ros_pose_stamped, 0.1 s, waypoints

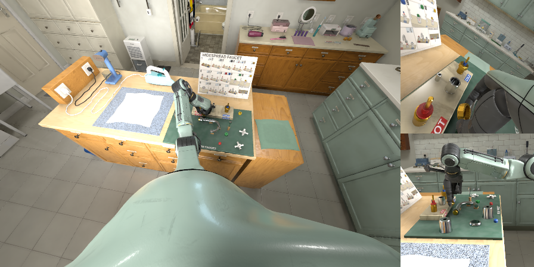R 714 -153 80, 7 -6 -100, -30 -95 4, 17, tips 20 32 149, 20 83 150, 8 52 78, -13 50 70. Camera 101 -13 762, 55 -10 -83, -18 -98 0
pose: {position: {x: 0.7145, y: -0.1525, z: 0.0800}, orientation: {x: 0.988, y: -0.150, z: 0.038, w: 0.025}}
gripper: {position: 0.0172}
thumb: {thumb_x: 0.0197, thumb_y: 0.0315, thumb_z: 0.1485}
index: {index_x: 0.0198, index_y: 0.0833, index_z: 0.1496}
middle: {middle_x: 0.0081, middle_y: 0.0524, middle_z: 0.0776}
ring: {ring_x: -0.0133, ring_y: 0.0496, ring_z: 0.0698}

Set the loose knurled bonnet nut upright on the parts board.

pose: {position: {x: 0.6378, y: -0.1502, z: 0.0875}, orientation: {x: 0.959, y: -0.173, z: 0.221, w: 0.052}}
gripper: {position: 0.0034}
thumb: {thumb_x: 0.0205, thumb_y: 0.0433, thumb_z: 0.1461}
index: {index_x: 0.0217, index_y: 0.0717, index_z: 0.1470}
middle: {middle_x: 0.0081, middle_y: 0.0544, middle_z: 0.0760}
ring: {ring_x: -0.0133, ring_y: 0.0507, ring_z: 0.0673}
